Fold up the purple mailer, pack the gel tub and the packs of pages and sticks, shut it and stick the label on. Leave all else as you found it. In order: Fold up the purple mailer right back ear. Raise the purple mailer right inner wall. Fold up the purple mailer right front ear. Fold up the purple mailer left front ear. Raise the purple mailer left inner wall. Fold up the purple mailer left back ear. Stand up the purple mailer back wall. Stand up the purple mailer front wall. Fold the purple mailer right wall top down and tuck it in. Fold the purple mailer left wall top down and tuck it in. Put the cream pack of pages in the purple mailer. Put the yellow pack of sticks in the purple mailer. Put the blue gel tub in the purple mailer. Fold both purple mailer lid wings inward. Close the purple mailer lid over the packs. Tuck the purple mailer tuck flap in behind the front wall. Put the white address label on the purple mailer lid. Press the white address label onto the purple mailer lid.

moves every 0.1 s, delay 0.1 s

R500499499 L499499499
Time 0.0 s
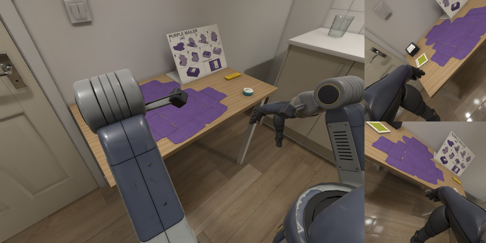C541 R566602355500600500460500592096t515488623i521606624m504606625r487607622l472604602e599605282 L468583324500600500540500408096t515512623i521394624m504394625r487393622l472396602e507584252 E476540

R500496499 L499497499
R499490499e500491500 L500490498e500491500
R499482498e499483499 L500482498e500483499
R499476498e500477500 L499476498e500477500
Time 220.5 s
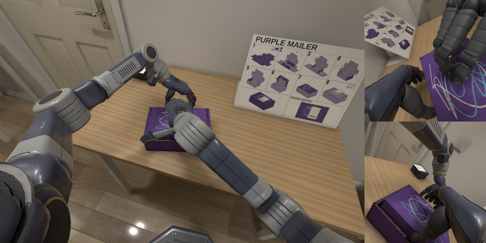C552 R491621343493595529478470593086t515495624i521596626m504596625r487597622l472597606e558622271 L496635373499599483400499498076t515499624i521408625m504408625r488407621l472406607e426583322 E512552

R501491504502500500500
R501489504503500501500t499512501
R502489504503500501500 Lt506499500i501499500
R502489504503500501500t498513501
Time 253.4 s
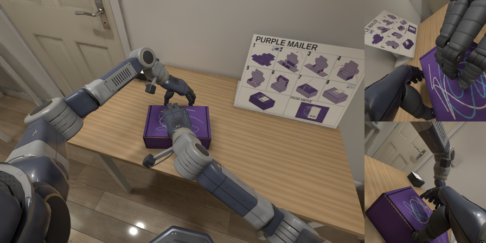C552 R490625343496586551470451582085t515496624i521597626m504596626r487597622l472596606e562627261 L495634375500600501400500497080t514501624i521406625m504406625r488405621l472406607e420587318 E512552

Li504500500
Lt510501500
Rt495522500
R502496503501499500500
R502493502500499500500
R502491503500500500500 Lt510501500
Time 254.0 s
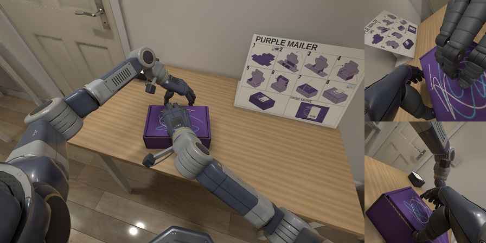C552 R489624343496587550469452582083t514498624i521597626m504596626r487597622l472596606e562627261 L495634375500600501400500497080t514501624i521406625m504406625r488405621l472406607e420587318 E512552

R502490504500500500500
R503488504500500500500
R503488505500500500500t496519501 Lt510501500
R502487506499500500500t497518501 Li503500500
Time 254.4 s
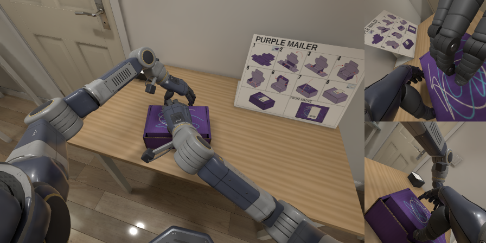C552 R490620343496588547470454583081t514500624i521597626m504596626r487597622l472596606e562625265 L495634375500600501400500497080t515501624i522406625m504406625r488405621l472406607e420587318 E512552

R502487507499500500500t497517501
R502487508500500500500t497516501 Li502500501
R502488508500500500500 Lt510501500
R503488508499500500500t498516501
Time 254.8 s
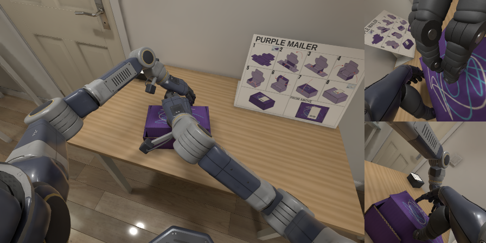C552 R489615345496590544470457585082t514500625i521597626m504596626r487597622l472596606e561622271 L495634375500600501400500497080t515501624i521405626m504406625r488405621l472406607e420587318 E512552

R503490508t498515501
R502492507
R502493506t498514501
R502495505t498514501 Li503501499
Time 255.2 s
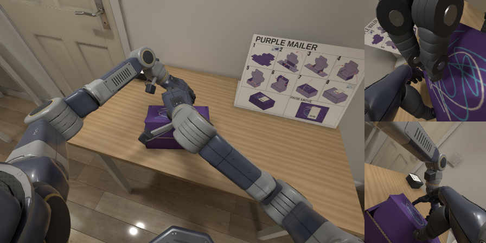C552 R490610347496591542470459586082t514500625i521597626m504596626r487597622l472596606e560618277 L495634375500600501400500497080t515501624i521405626m504406625r488405621l472406607e420587318 E512552

R502497504t498513501
hold
Rt498513501
Rt499512501 Li502500500
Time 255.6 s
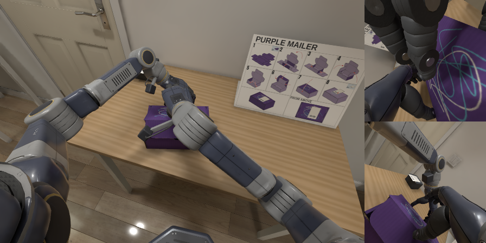C552 R490609347496591542470459586082t514499625i521597626m504596626r487597622l472596606e560618278 L495634375500600501400500497080t515501624i521406625m504406625r488405621l472406607e420587318 E512552

hold
R502501501t500502501i500493500m500493500r500493500l500493503 L502500495t503493500i501510500m500508500r500508500l500508502
R502500499t500499500i500488500m500489500r500488500l500489503 L502500498t501488500i500514500m500512500r500512500l500512502
R501500496t500499500i500489500m500489500r500488500l500490502 L501499501t500487500i500514500m500512500r500512500l500513501
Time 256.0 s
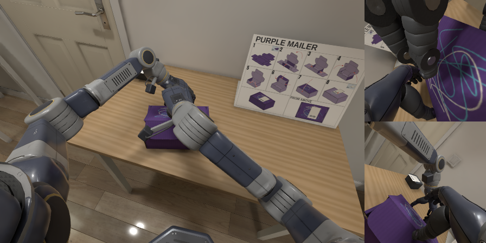C552 R490609347496590542470458586080t516497625i521592626m504592626r487592622l472592608e560618278 L495634375500600500400500497073t515499624i521410625m504411625r488410621l473412609e420587318 E512552

R501499494t499504500i500501500m500501499r500496500l500499500 L500499503t500488500i500512500m500511500r500512500
R501497491t499513500i500499500m500501499r500498500l500502499 L500499505t500491500i500505500m500505500r500505500l500501499
R500495488t499513501i500498500m500500499l499503498e502499500 L501497506t500497500i500503500m500504500r500504500l500501500
R504494485500499501500t500511500i500496500l499502498 L501491505t500497500m500502500
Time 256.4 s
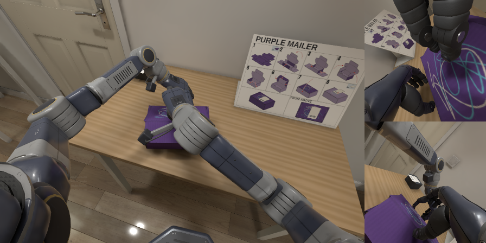C552 R490608344496590543470457585067t515504625i521586626m504587625r487585622l474583611e560618276 L495634377500600500400500497046t515484624i521424625m504423625r488422621l473421609e422587319 E512552

R512494483500498503500t500510500i500494500m500495500r500499500 L501482503t500493499i500504500m500503499
R519495483500496506500t500500499i500498500m500496501r500499500 L498475501501500500500t500499500i500500501m500501500
R521497487500493510500t500503499i500497499 L492472498503500500500t500494499i500503500m500502500e489487500
R521498491500490514500t500498500i500501500 L486473495506501500500t500502500i500499500m500499500
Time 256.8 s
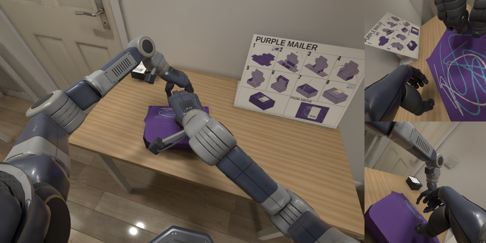C552 R496606337485589543468455583054t515512625i521581625m504582625r487583622l473585609e565624267 L494625378500600502400500498039t515480624i521426625m504425625r488424622l473422610e420582320 E512552

R521497493500489515500t500499500 L480475493509502500500m500499500
R521497494500490516500 L474479491511503499500t500503501
R520498495500490516500 L470483489512503499500
R519498495500490516500 L469486487513504499500
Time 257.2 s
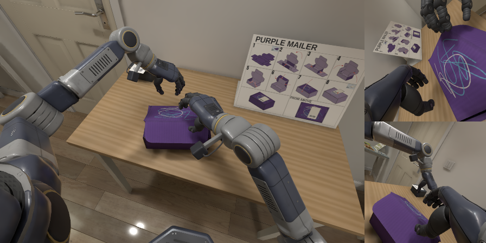C552 R504605335458582539467446578056t515512625i521582626m504582626r487583622l473585609e569630249 L483615376502598518400501501042t515482624i521425625m504425625r488424622l473422610e408582313 E512552

R519498495500490515500 L469487487514504499500e470504474
R520499495500490515500 L469487487514504500500e472505472
R520501496500489516500 L470488487513503500500e477508472
R519503497500489516500 L472489486513503499500e480511470
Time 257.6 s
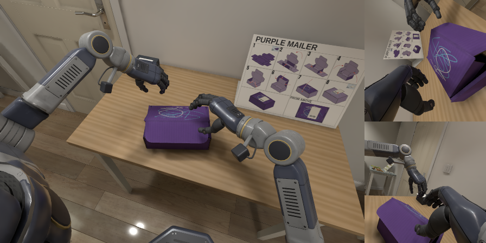C552 R511604333437571532469439573056t515512625i521582626m504582626r487583622l473585609e568632241 L471610372504593536400502507042t515482625i521425625m504425625r488424622l473422610e398584304 E512552

R519505499500489516500 L474490486513504499500
R518507501500489516500 L477492485513504499500
R518510504500489516500 L479493485513504499500
R518513506500489516500 L481495484513504500500
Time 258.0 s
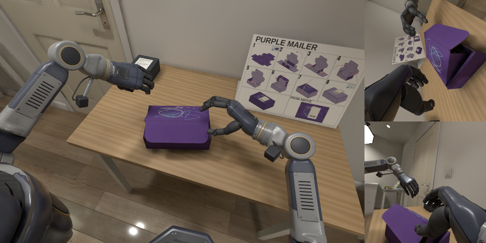C552 R519607334416551519474431568056t515512625i521582626m504582626r487583622l473585609e567632238 L459605366509582556401502514042t515482625i521425625m504425625r488424622l473422610e389592286 E512552

R518515507500490516500 L482496484513503500500
R518517508500490515500 L483495485513503499500
R517517509500490515500 L485495485512503499500e500515470
R515515508500491514500 L488497487511503500500
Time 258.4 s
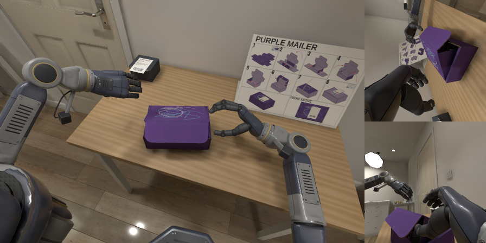C552 R526612337406532507480426564056t515512625i521582626m504582626r487583622l473585609e571631242 L452603361513571569402500518042t515482625i521425625m504425625r488424622l473422610e388598275 E512552

R512511506500493511500 L491498490508502500500
R508507503500495507500 L494498493505501500500
hold
hold
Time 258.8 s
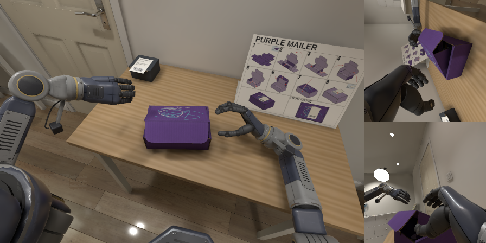C552 R530616339402518498485423562056t515512625i521582626m504582626r487583622l473585609e574628250 L448602358515563576402498520042t515482625i521425625m504425625r488424622l473422610e389604265 E512552

L500500499
R500500499
R495500499
R485500499 L500499499
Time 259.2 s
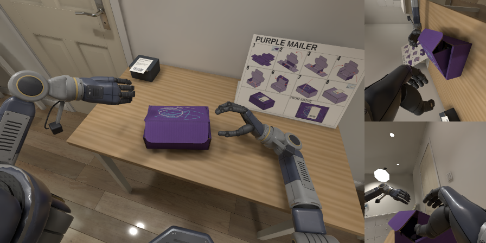C552 R529616339402518498485423562056t515512625i521582626m504582626r487583622l473585609e574628250 L448603358515563576402498520042t515482625i521425625m504425625r488424622l473422610e389604266 E512552

R477500499
R474500498501500500500
R475498499500500500500e496501499
R479494500497500500500e498501499
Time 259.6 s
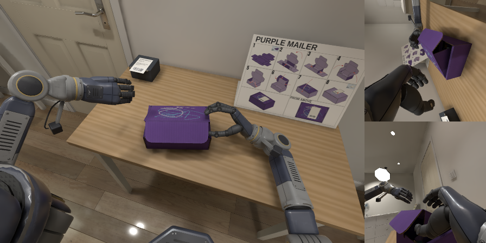C552 R520616339402518498484423562056t515512625i521582626m504582626r487583622l473585609e571629250 L448602358515563576402498520042t515482625i521425625m504425625r488424622l473422610e389603266 E512552

R486488503493501500500
R494482507488501501500
R500477511484500501500
R501476514482500500500
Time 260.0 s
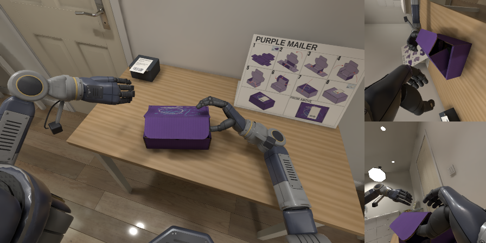C552 R514610341402517496485432572056t515511625i521582626m504582626r487583622l473585609e571629250 L448602358515563576402498520042t515482625i521425625m504425625r488424622l473422610e389603266 E512552

R501478516481500500500
R502480518482501501500e517487516
R501484517484501501500
R501488514487501500500
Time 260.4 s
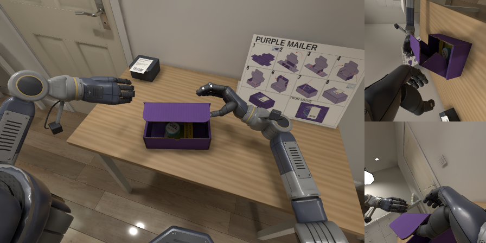C552 R515601349401514491486454588056t515511625i521582626m504582626r487583622l473585609e577625256 L448603358515563576402498520042t515482625i521425625m504425625r488424622l473422610e389604265 E512552

R501492508492500500500
R501496503497500500500
R500498500
hold
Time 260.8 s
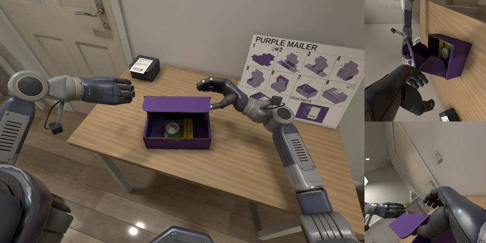C552 R515599352401513490486464592056t515511624i521582626m504582626r487583622l473585609e581622260 L448603358515563576402498520042t515482625i521425625m504425625r488424622l473422610e389604265 E512552

hold
R501496506496500500500
R501493513493500500500
R501493517491500500500
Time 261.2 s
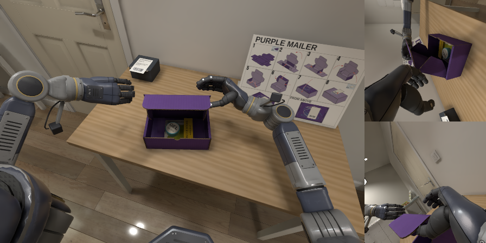C552 R515598355401513489486467593056t515511624i521582626m504582626r487583622l473585609e581621261 L448603358515563576402498520042t515482625i521425625m504425625r488424622l473422610e389604265 E512552

R501494518490501501500
R501495519489501500500
R501496519488500500500
R501497519488500500500t501500500
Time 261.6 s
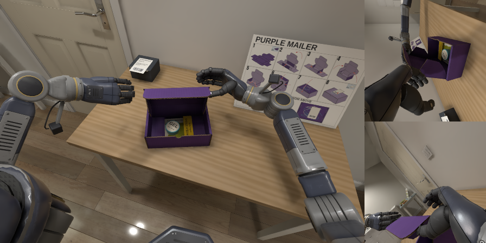C552 R515596363401511488486482597056t514511624i521582626m504582626r487583622l473585609e584615268 L448603358515563576402498520042t515482625i521425625m504425625r488424622l473422610e389604265 E512552

R501498518488500500500
R501498515490501500500t502501500
R501498511493501500500e503488511
R501499505
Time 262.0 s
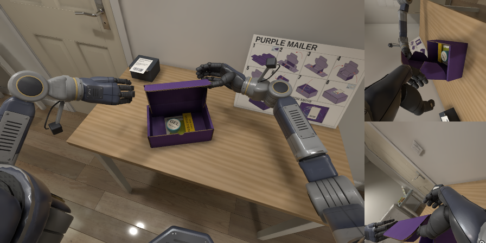C552 R516595371401508486486499599056t515511624i521582626m504582626r487583622l473585609e586608277 L448603358515563576402498520042t515482625i521425625m504425625r488424622l473422610e389604265 E512552

hold
hold
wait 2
L509503488502496500500t500495500i500505500m500505500r500505500l500503500
L518507476503492501500
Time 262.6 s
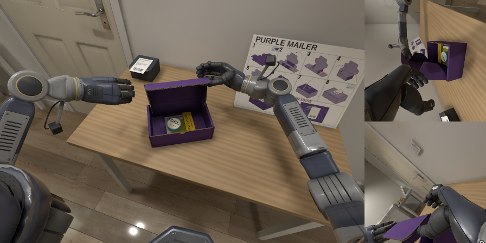C552 R516595372401508487487500599056t515512624i521582626m504582626r487583622l473585609e586607277 L448603358515563576402498520042t515482625i521425625m504425625r488424622l473422610e389604265 E512552

L525508468504488501500t500498500i501500500m500499500r500504500l500504500
L529509466504486501500t500493499i500502500m500501500e521524471
Rt502500500 L532507475504486500500t499500500i500499500m500500501
L534505488503487499500t500496499i500503500m500502500
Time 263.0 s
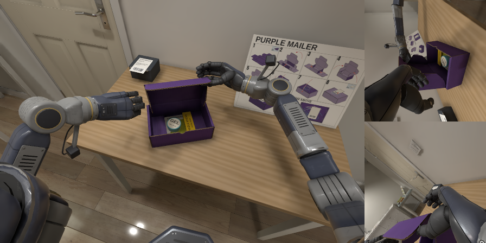C552 R516595372401508487487500599055t515512624i521582626m504582626r487583622l473585609e586607277 L459607345498558581400496501031t515475624i521429625m504428625r488429622l473426610e398616252 E512552

L533505500502487497500t500502500i500501500m500502500
Rt501499500 L529505507501488496500
L518507512500491497500m500501500
L506510516500494499500i500499500
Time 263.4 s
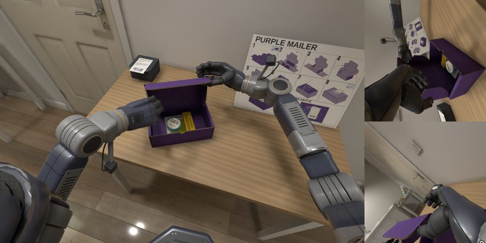C552 R516595372401508487487500599056t515511624i521582626m504582626r487583622l473585609e585607277 L471609345487557581401501484030t515475624i521430625m504430625r488429622l473427610e409623257 E512552

L499511518501495499500
L496511518501496499500
L496510516501497499500
L497509514501497499500
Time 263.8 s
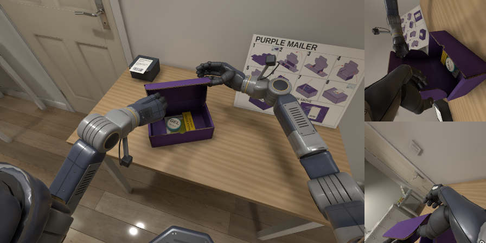C552 R516595372401508487487500599056t515511624i521582626m504582626r487583622l473585609e586607277 L471614354481557580403503475031t515476624i521429625m504430625r488429622l473427610e414626260 E512552

L499505507500498499500
L500501501
hold
hold
